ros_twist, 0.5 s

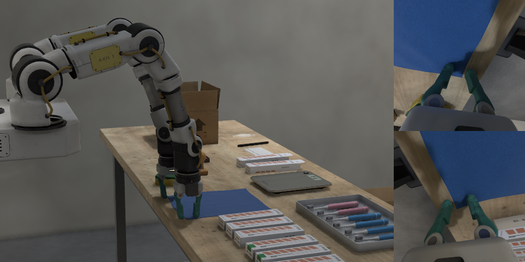R 452 -91 16, 1 0 -100, 100 0 1, 27. L 451 96 16, 1 -1 -100, -100 -1 -1, 23. Camera -30 -1735 626, 29 93 -22, 96 -30 0

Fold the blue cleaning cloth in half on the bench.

right_twist: {linear: {x: -0.005, y: 0.000, z: 0.000}, angular: {x: 0.01, y: 0.00, z: 0.00}}
right_gripper: {position: 0.000}
left_twist: {linear: {x: -0.006, y: 0.000, z: -0.001}, angular: {x: 0.01, y: 0.01, z: 0.00}}
left_gripper: {position: 0.000}
